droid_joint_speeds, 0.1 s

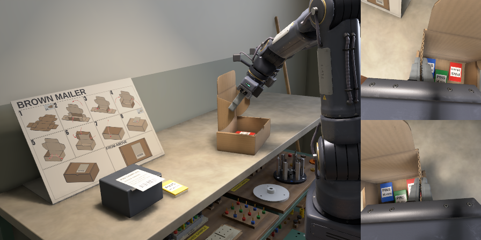R joints -63 10 -44 111 -33 36 32, 484 -138 1013, 59 5 -81, 9 -100 0, 3. L joints -70 22 -31 106 -43 53 76, 450 43 1012, 57 16 -81, 26 -96 0, 3. Torso joints 422. Base. Camera -99 1005 1297, 61 -74 -28, -78 -62 -5

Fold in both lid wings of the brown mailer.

[-0.32, -0.39, -0.24, 0.79, -1.41, -0.55, 1.34, 1.00, -0.49, 0.03, -0.16, 0.65, -0.71, -0.32, 1.14, 1.00, 0.000, 0.000, 0.000, 0.00]
